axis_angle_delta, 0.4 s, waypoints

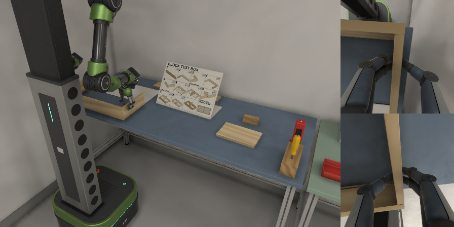R 264 -138 69, 0 -7 -100, 0 -100 7, 8, tips 0 -12 144, 12 13 146, -12 13 146. L 263 383 70, -26 -6 -96, 0 100 -7, 8, tips 0 14 144, 12 -12 146, -12 -11 146. Base. Camera -919 -1133 905, 75 43 -50, 50 -87 -1

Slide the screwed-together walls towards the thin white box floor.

right position: 0.2 0.1 -0.8; rotation: -0.54 -0.07 -0.84 0.4; gripper: 0.0; thumb: 0.0 3.5 -2.3; index: 0.0 -3.4 -2.1; middle: 0.0 -3.1 -1.7
left position: 0.2 0.1 -0.8; rotation: -0.09 0.31 -0.95 0.7; gripper: 0.0; thumb: 0.0 -3.5 -2.2; index: 0.0 3.2 -1.9; middle: 0.0 3.1 -1.9
base: 0.0 0.0 0.0
